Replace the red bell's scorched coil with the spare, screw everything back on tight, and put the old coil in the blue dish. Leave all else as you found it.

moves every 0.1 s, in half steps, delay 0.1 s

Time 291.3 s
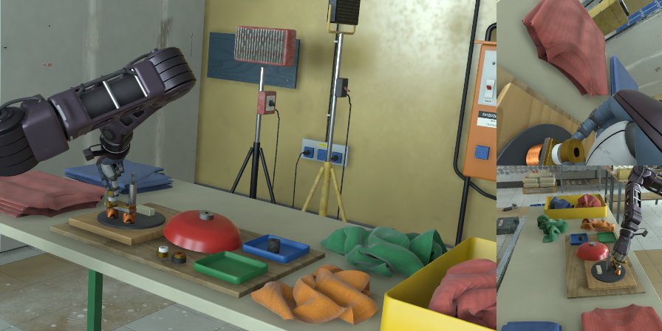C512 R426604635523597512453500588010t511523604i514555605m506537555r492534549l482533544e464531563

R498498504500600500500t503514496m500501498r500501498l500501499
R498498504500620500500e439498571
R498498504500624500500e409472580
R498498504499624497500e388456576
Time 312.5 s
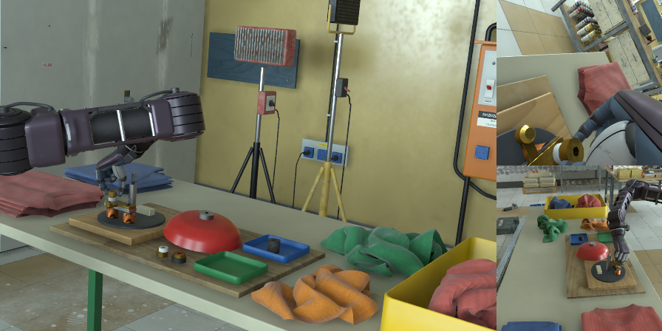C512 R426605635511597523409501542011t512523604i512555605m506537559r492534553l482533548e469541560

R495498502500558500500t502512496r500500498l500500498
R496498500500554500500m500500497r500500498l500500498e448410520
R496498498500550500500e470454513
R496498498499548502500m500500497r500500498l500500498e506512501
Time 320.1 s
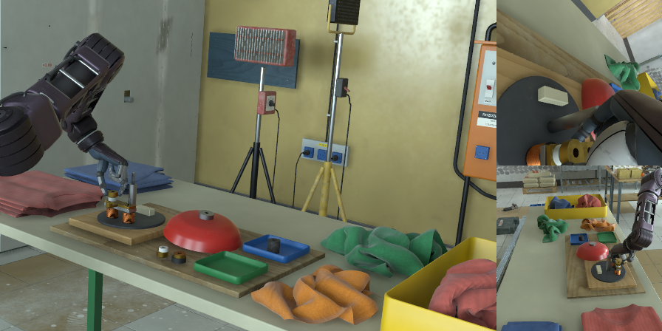C512 R427605635506597475598499520011t512522604i513554605m505537553r491535547l482535543e425525589

Ri501487496
R494498499499496502500t501507498i501493498
R494498499498490504500t499500500i501500500r500499500
R495500497496464503500t499497500i501502500e534500487
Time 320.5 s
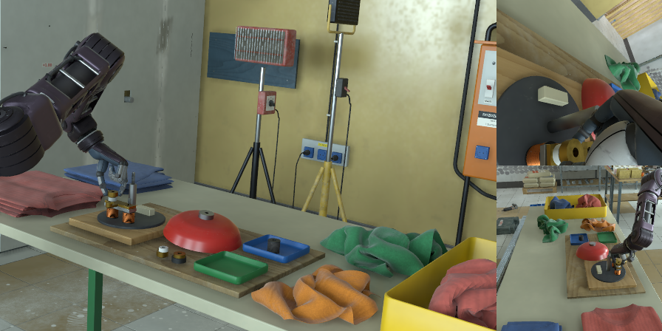C512 R427605635507597475597499524012t512522604i512555606m505537552r492536547l482535543e425525589

R495500497497426501500t499495500i501504500e566500474
R493500496499400502500t499495500
R493498496501392503500t500497500e580492452
R494498494499392502500i500502500m500499504r500500501l500500501e603520444
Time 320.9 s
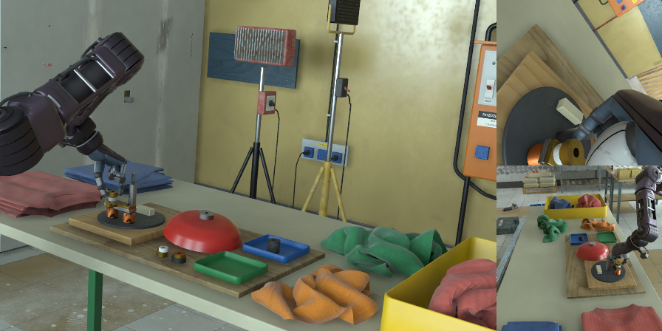C512 R426605635520596483564501577019t511517604i513559606m505537552r492535547l482535543e439523582

R497500494500392500500t501500500i499502500m500498506r500499505l500498504e609536436
R500500496502390501500m500498506r500499504l500499504
R500500496502390501500m500500505l500499502
R498498495499398502500m500501504r500500504l500500501
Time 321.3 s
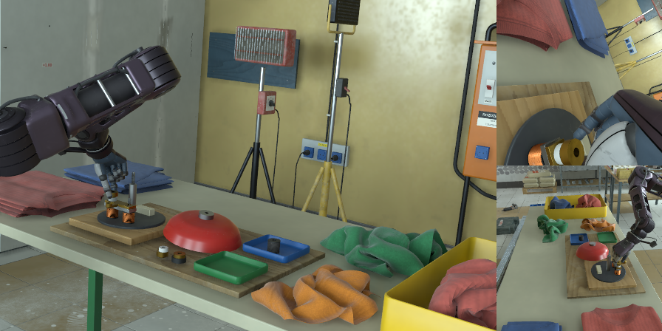C512 R426605635526597499502501600018t512517604i513561606m505535558r492534551l482533547e455528572

R500500496499406502500l500500501e535500455
R499500497499416502500r500500504l500500502
R503500499502432501500m500500501e497480489
R501496503502446501500r500500501l501499502e510508490
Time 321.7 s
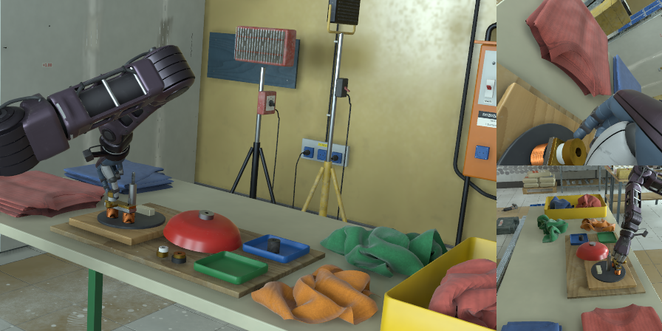C512 R426605634521597514440501580019t512517604i513561606m505536562r492534555l481533548e462527563

R501498503502454501500
R500500500500454500500
R501502498500446500500
R501500498500428500500
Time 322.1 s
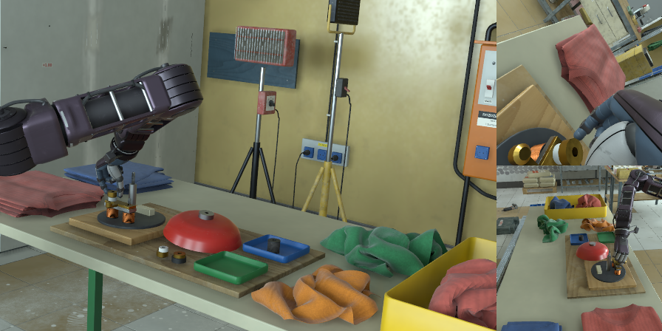C512 R427605635514597521417500556019t512517604i513561606m505536562r492534556l482532550e467535560

R501500498500410500500e504580518
R501500498500396500500
R498498499502398501500
R498498499502434501500
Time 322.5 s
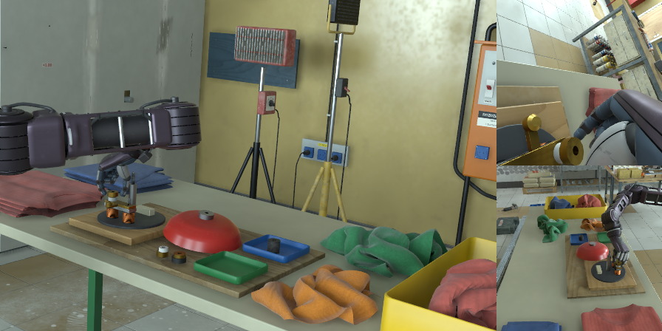C512 R427605635498597525400500495019t512517604i513561606m505536562r492534556l482532550e468551564

hold
R499500497499494497500
hold
hold
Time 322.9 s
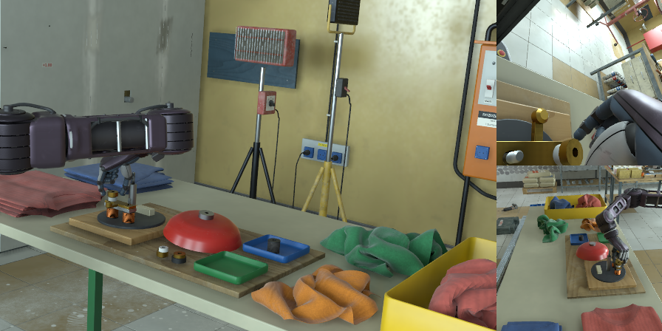C512 R427604635493597524403499474019t512517604i513561606m505536562r492534556l482532550e465555569

hold
hold
R496498500503502499500t500505500i500494500
R497500501503506499500
R498500499500508500500t500505500i500493500e504490493
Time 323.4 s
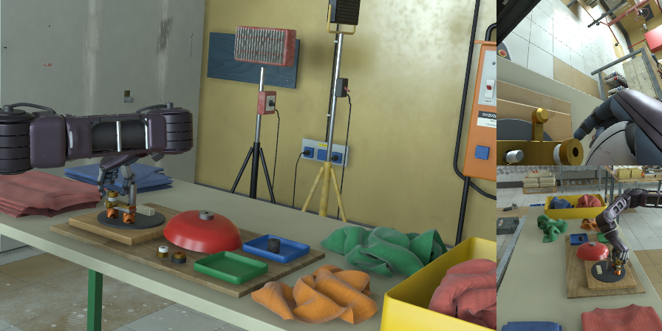C512 R427605635493597525403500475018t512518604i513560606m505536562r492534556l482532550e465555569

R498500499500510500500t500504500i500493500e505488491
R498498499500514500500t500501500i500496499e507494490
R497498501500526500500t501506498i501491497m500500499r500500499
R496500500501564498500t502512496i502486495m500500498r500500497l500500498
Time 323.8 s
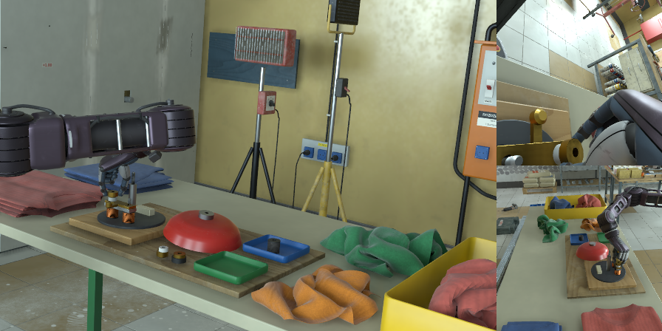C512 R427605635495597525402500482012t512521605i512555606m506536562r492534556l482532550e466553567

R495500502501596498500t502515496i503484495m500500497l501500498e525450454
R496498500502592501500i503484495m500500497
R496498500502574501500m500500497r500500498l501501498
R495498502500562500500m500500497r500500498l500500498e477414501
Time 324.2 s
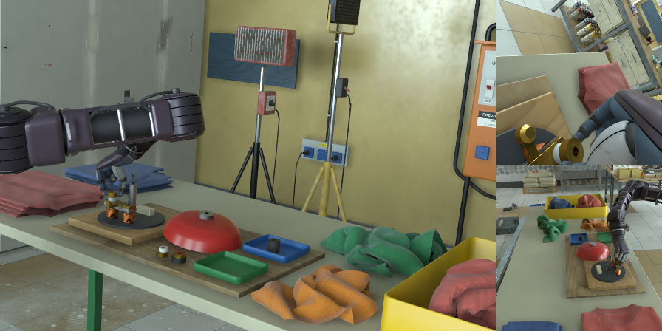C512 R427605635511597524409500541010t512523604i513555606m506536559r492534553l483532548e469542559

R495498502500558500500r500500498l500500498
R496498500500554500500m500500497r500500498l500500498e445404522
R495498497499548502500e466448513
R495498497499544502500m500500498r500500498l500501498e502506501
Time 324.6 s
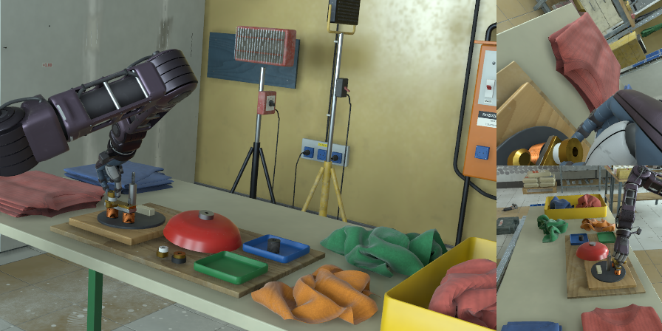C512 R426605635520596518431501573010t512522604i514554606m506536556r492534550l482533545e461525563

R496498500500546500500e522540496
R497498501500548500500t505514496m500501498r500501498e521548502
R497498501500558500500
R496498503500586500500
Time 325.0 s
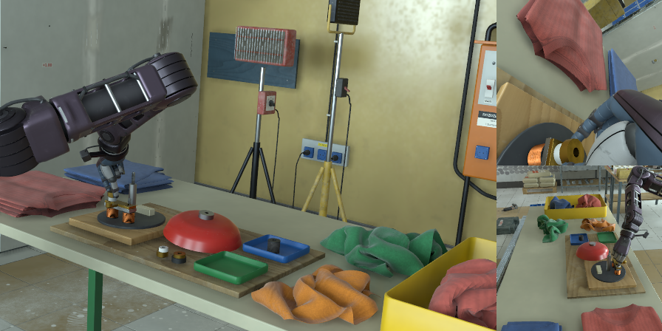C512 R426605635523597511454500589010t511523604i514554606m506537554r492534549l482534544e464531563

R496498503500612500500e453506561
R495498504500622500500e422482576
R496498503499624497500r499501499l500501499e396460580
R498498504499624497500e378454575
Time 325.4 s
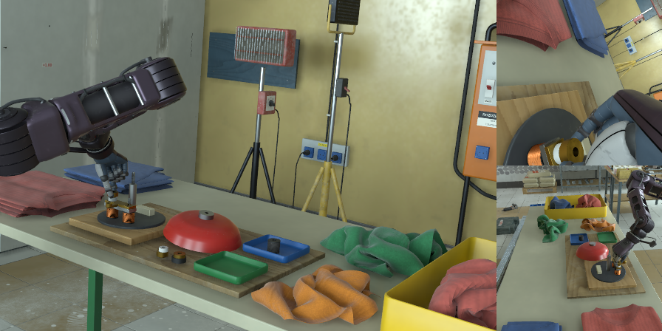C512 R427605635523597491533501595011t512523604i514554606m506537553r492535548l482534544e450529577

R499498502501624498500e383472564
R499498502501624498500e389490554
R499498502498606499500e400496542
R496498500497562501500
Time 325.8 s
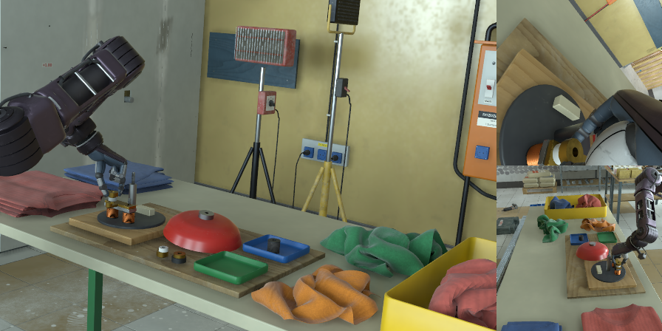C512 R427605635510597477593499537011t512522604i514554606m506537553r491535547l482535543e428525588

R496498500499522502500
hold
hold
R494498499499496502500t503509498i501491497
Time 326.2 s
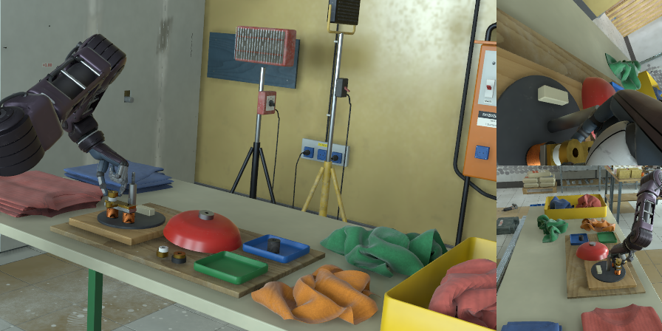C512 R427605635506597475598500521011t512522604i514554606m506537553r491535547l482535543e425525589

R494498499497482501500t500501500i500498500
R492498498497448501500t500498500i500502500e545500483
R492498498499414502500t499496500i500504500e572496468
R493500496501396503500t500494500i501506500m500500501r500500501l500500501e580492457
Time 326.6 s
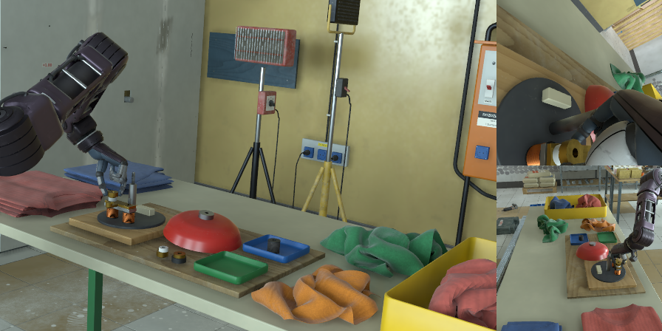C512 R427605636510596475593500537013t512521604i513556606m506537553r491535547l482535543e429525588

R494500494500390500500t500497500i500505499m500499505r500498503l501498502e587500449
R494498494500390500500t501499500i500503500m500499507r500499505l500499504e605526441
R497500496500390500500i499500500l500499503e601530434
R500500496500392500500m500500505r500500502
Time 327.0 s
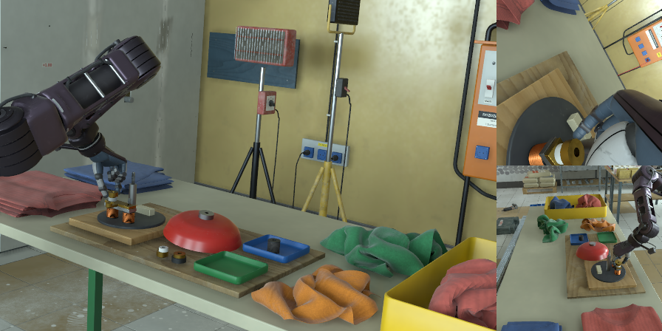C512 R426605635525597491532501595019t512517604i513562605m506536558r491534551l482533546e452527574

R498500495500394500500r500500502l500500503
R499500493499400502500
R501500494499406502500r500500502e528494461
R501500498499422502500r500500502
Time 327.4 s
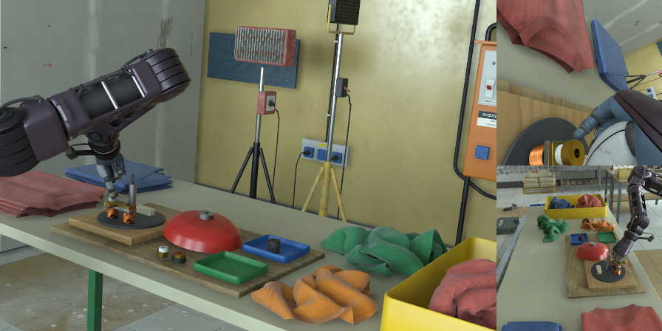C512 R426605635525597508467501594019t512517604i513561606m506536562r491534553l481533548e461528565

R501498503502440501500l501500501e498484492
R502496505503454499500e521526486
R502500501502456501500r500500501
R502500496500454500500
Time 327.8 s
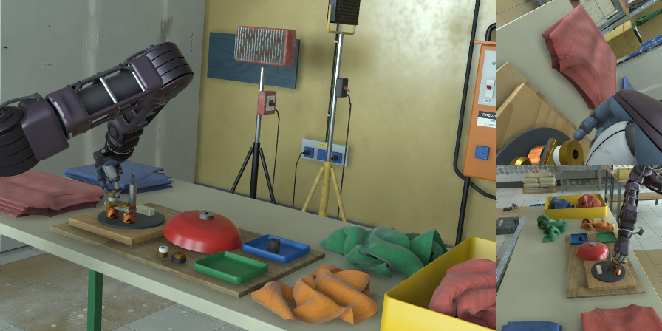C512 R426605635518597518428500570019t512517604i513561606m506536562r491534555l482533550e463527562

R502500496498442499500
R501500498498422499500
R501500498500406500500
R502500501502396501500e477560547
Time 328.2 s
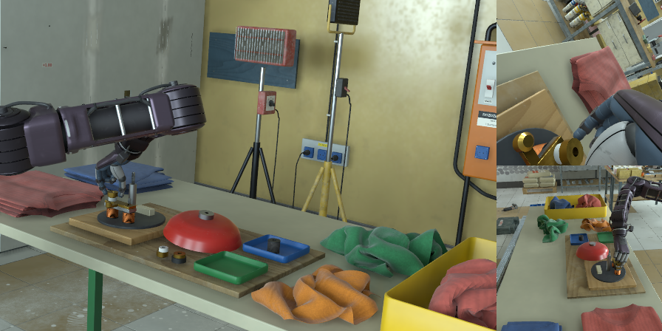C512 R427605635509597523406501535019t512517604i513561606m506536562r491534555l482533550e470546560

R500500500502406501500
R496498500502446501500
hold
R499500497499498497500
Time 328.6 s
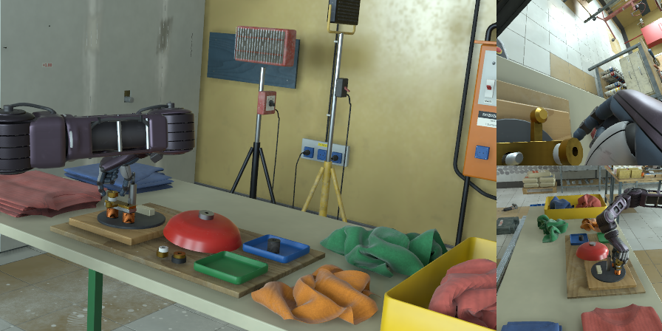C512 R426604635493596525403499475019t512517604i513561606m506536562r491534555l482533550e465555569

hold
hold
R497498501500500500500
Rt500503500i500495499
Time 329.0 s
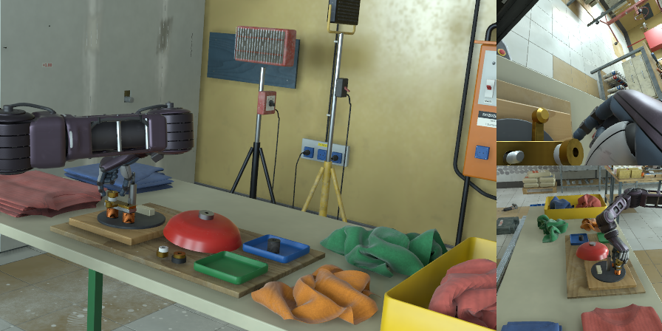C512 R427605635493597525403500475019t512517604i513561606m506536562r491534555l482533550e465555569

R498500499500502500500t500505500i500494499
R498500499501504498500i500494500
R498500499501506498500t500504500i500496500
R497498501500508500500t500502500i500498500
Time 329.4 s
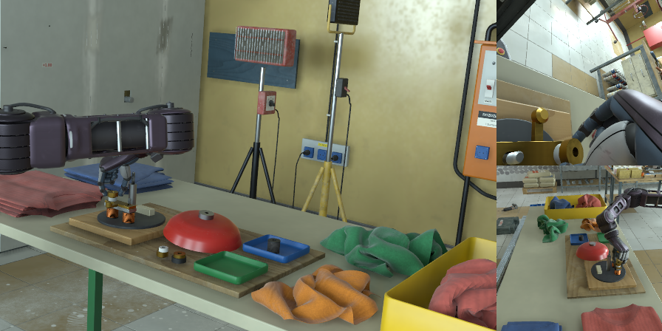C512 R427605635494597525403500477013t512521604i513556605m506536562r491534555l482533550e465555568

R497498501500514500500t502513497i502487496m500500499r500500498l500500499
R497500501500522500500t503523492i504478491m500500497l500500498
R496500500500540500500t504528489i505473488r500500497e518482471
R496498500500562500500t503527489m500500497l501500498
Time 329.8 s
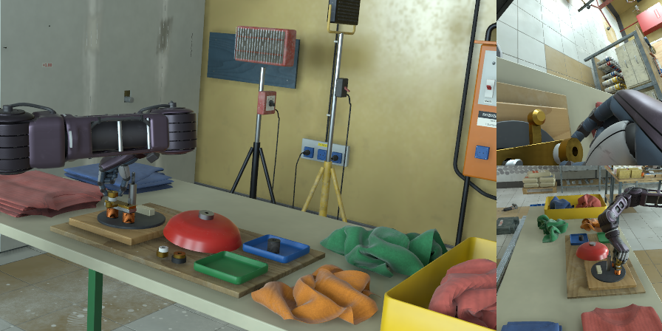C512 R427605635497597525401500489010t512523604i515554605m506536560r491534554l482533549e466554567

R496498498501574498500t504528488i503473487m500500497r500500498l501500498
R496498500501576498500i505473488r500500498e509440471
R495498502500576500500m500500497r500500498l500500498
R494498503502574501500e468392505
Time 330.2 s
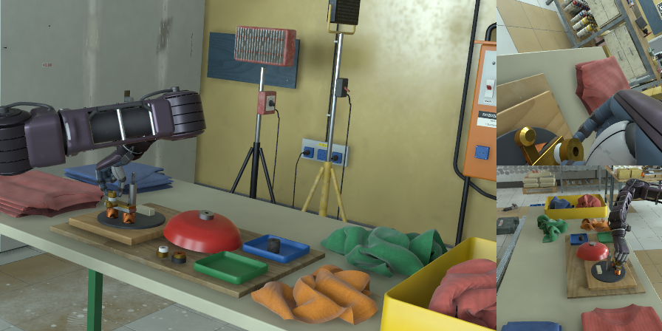C512 R427605635511597523408501540009t512524604i513555605m506536557r492534551l482533546e470546560

R494498503502562501500t505527489m500500497r500500498l500500498
R496498500500550500500
R496498500499540502500e457442517
R496498500499538502500t507529488i504474488m500501499r500501498l500501499
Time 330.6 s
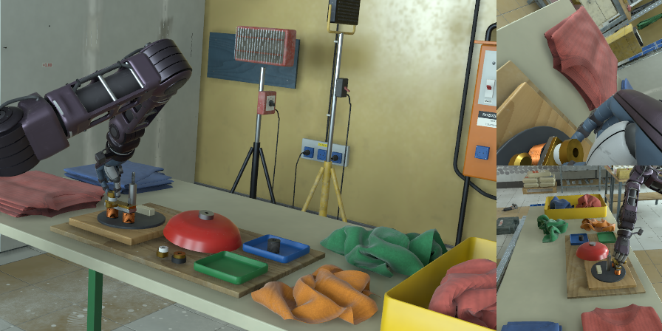C512 R426605635520596518432500573009t510523604i514554605m506536554r492534549l482533544e460525563

R497498501500536500500
R499498502500534500500
R499498502500530500500t510529488r500501499l500501499
R499498502500528500500
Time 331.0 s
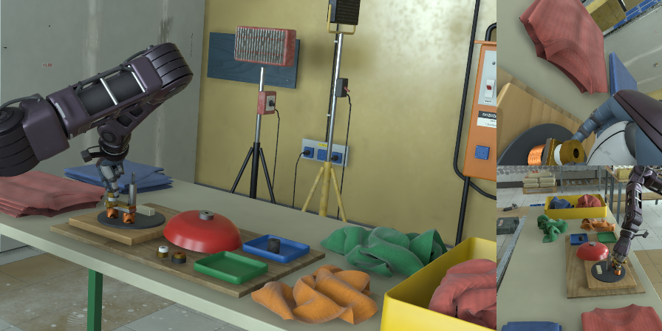C512 R426605635522597512453500588010t509523604i513554605m506537553r492535548l482535543e461527564

R499498502500526500500
R497498501501526498500
R498498499501528498500
R498498499500528500500
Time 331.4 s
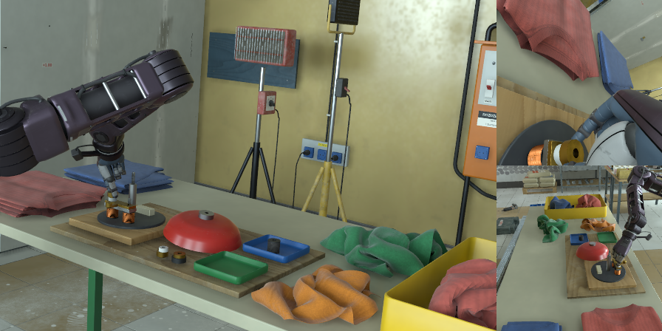C512 R426605635525597508470500595010t509523604i513554605m506537553r492535547l482535543e461529565

R498498499500528500500t510529488r500501500
R498498499500500500500
hold
Rt512529488
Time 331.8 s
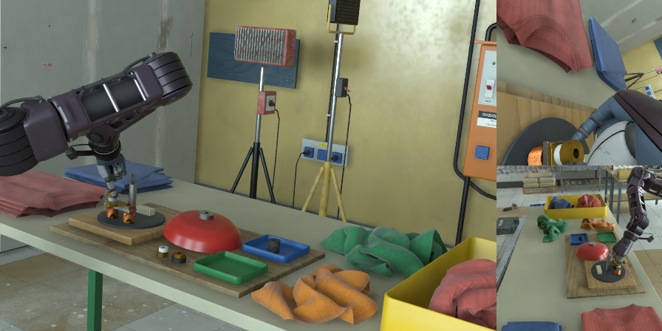C512 R426605635525597507475500597010t510523604i513554605m506537553r492536547l482535543e461530566

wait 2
Rt510528488i504476489
Rt505514496i501488496
Rt500499500i499500500
Rt500497500i500502500
Rt500496500i500504500
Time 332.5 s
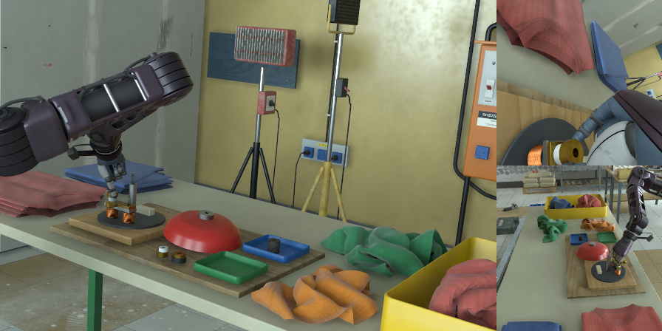C512 R426605635525597507474500597013t510521604i513556605m506537553r492536547l482535543e461530565

Rt501493500i500507500m500499503r500500501l500499502
Rt502494500i500508500m500500505r500497503l501498503
Rt502497500i500504500m500500506r500498505l501498505
Rm499500505r500499503l500499503
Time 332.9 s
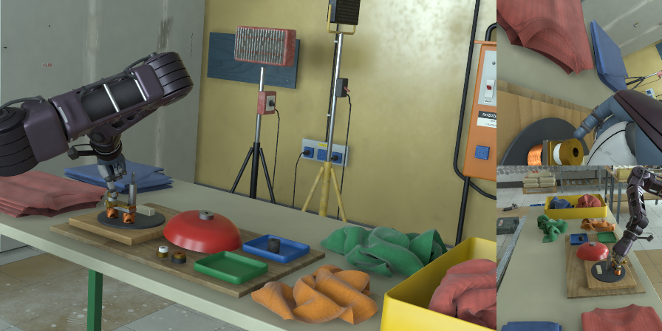C512 R426605635525597507474500597022t511515604i513563605m506537556r492534549l482534545e461530565

Rt501501500m499500505r500500502
R498498499r500500502l500500501
R496490498m500500502l500500501
R496480498
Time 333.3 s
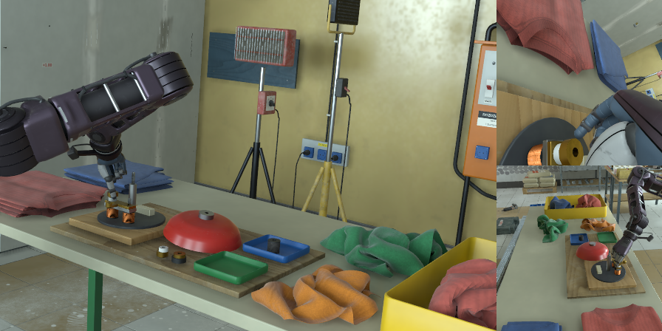C512 R426605635525597507474500597022t512516604i513563605m505537562r492534553l482533548e461530565

R499474493499508502500r500500502l500500501
R508472481500522504500l501500501
R520480459500536509500l501500501e514486469
R533494434501544512500r500500501l500500501e528496452
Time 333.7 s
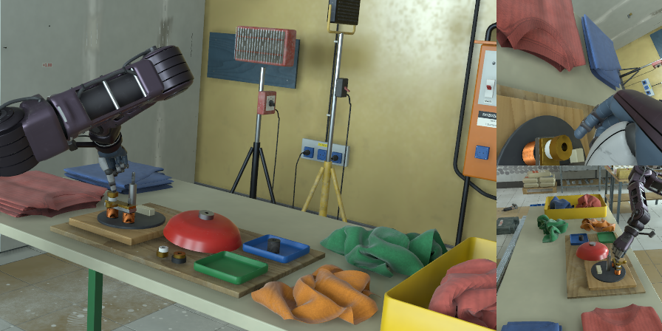C512 R428599631522598503488499599022t512516604i513563605m505537562r492534555l482533549e463526561

R545510417502548513500l500500501e539510439
R556522410502554513500
R560530410502556513500
R564534414504558514500
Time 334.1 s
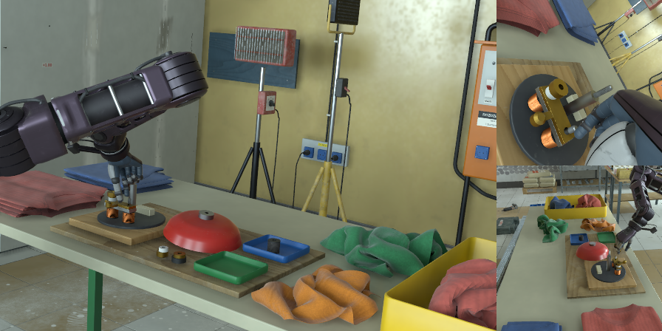C512 R439603613513599499525498597022t512516604i513563605m505537562r492534555l482533550e472531547

R569536419507558513500e536544420
R571540423508558511500e529542420
R570540429509556509500
R565540439507552508500
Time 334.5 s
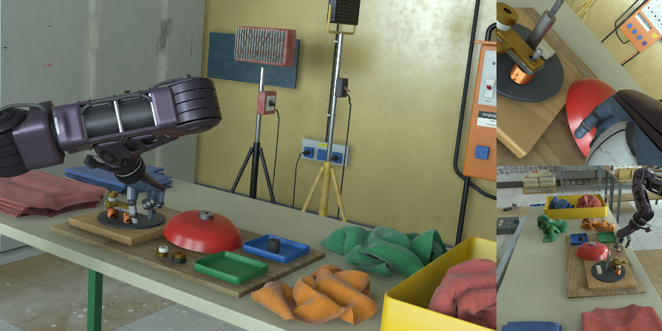C512 R454611596504600502563496578022t512516604i513563605m505537562r492534555l482533550e478540530

R551534457508544507500
R535528473509540505500
R519518485505528503500
R507508495
